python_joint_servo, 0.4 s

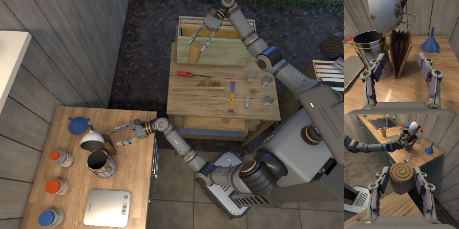R joints 81 4 31 71 -110 102, 650 -52 404, -14 89 -42, 98 18 5, 54. L joints 18 12 86 -57 -64 61, 623 485 166, 48 85 -20, 85 -51 -11, 72. Torso joints 817. Camera 207 504 1207, 29 -26 -92, -66 -75 0
right.servo_j([1.406, 0.068, 0.548, 1.236, -1.920, 1.786])
right.gripper.move(0.054)
left.servo_j([0.318, 0.215, 1.503, -0.997, -1.124, 1.069])
left.gripper.move(0.072)
torso.move(0.817)

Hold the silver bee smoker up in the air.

right.servo_j([1.383, 0.066, 0.594, 1.245, -1.925, 1.810])
right.gripper.move(0.048)
left.servo_j([0.318, 0.215, 1.503, -0.997, -1.125, 1.069])
